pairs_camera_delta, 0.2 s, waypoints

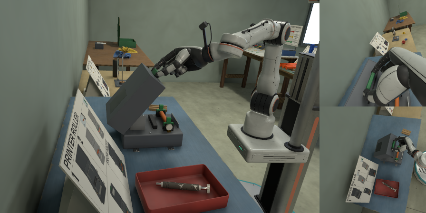R -7 -139 1001, -84 54 2, -22 -38 90, 33, tips 22 31 176, 21 106 178, 9 64 89, -14 61 80, -31 59 73. Camera 527, 7 -93 -37

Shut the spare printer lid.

position x=+36 y=+27 z=+20 rotation rx=+0.4 ry=+0.9 rz=-1.8 grip=-15 thumb thumb_x=+0 thumb_y=+14 thumb_z=-3 index index_x=+2 index_y=-16 index_z=-3 middle middle_x=+0 middle_y=+0 middle_z=+0 ring ring_x=-1 ring_y=+0 ring_z=+0 little little_x=+1 little_y=+0 little_z=+1
